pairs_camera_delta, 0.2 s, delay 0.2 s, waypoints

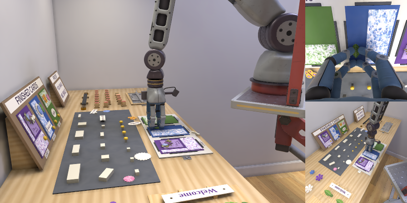R 11 89 1012, 1 97 24, 21 23 -95, 7, tips 18 -10 147, 18 12 147, -18 6 146, -18 -6 146. Base. Camera 351, 0 -97 -24

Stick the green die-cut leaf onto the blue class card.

position x=+0 y=-2 z=+0 rotation rx=+0.0 ry=+0.2 rz=+0.1 grip=+7 thumb thumb_x=+0 thumb_y=-4 thumb_z=-1 index index_x=+0 index_y=+2 index_z=-1 middle middle_x=+0 middle_y=+8 middle_z=+0 ring ring_x=+0 ring_y=-8 ring_z=+0 | base forward=+0 left=+0 turn_left=+0.0
